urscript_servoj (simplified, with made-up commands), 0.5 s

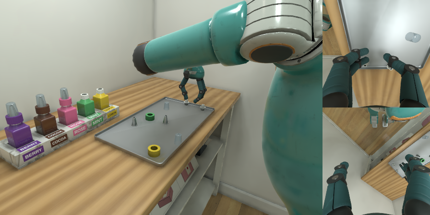R joints 111 53 -48 120 122 -108 11, 293 -84 1161, 0 0 -100, 0 100 0, 126, tips 0 -75 146, 12 74 147, -12 74 147. L joints 72 44 -53 94 -107 98 96, 492 139 873, -1 0 -100, 80 60 0, 33, tips 0 25 145, 12 -25 147, -12 -24 146. Torso joints 466. Base. Camera -246 528 1170, 87 -30 -39, -31 -95 3
right: servoj([1.9416, 0.9169, -0.8294, 2.0989, 2.1301, -1.8894, 0.2002])
right: rq_move(0)
right: set_thumb([0.000, -0.075, 0.146])
right: set_index([0.012, 0.074, 0.147])
right: set_middle([-0.012, 0.074, 0.147])
left: servoj([1.2648, 0.7636, -0.9184, 1.6374, -1.8743, 1.7180, 1.6779])
left: rq_move(189)
left: set_thumb([0.000, 0.025, 0.145])
left: set_index([0.012, -0.025, 0.147])
left: set_middle([-0.012, -0.024, 0.146])
set_torso([0.466])
set_base([0.000, 0.000, 0.0000])

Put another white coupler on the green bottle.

right: servoj([1.9407, 0.9172, -0.8291, 2.0991, 2.1299, -1.8887, 0.1998])
left: servoj([1.3198, 0.5806, -0.9696, 1.5038, -1.9333, 1.7032, 1.8196])
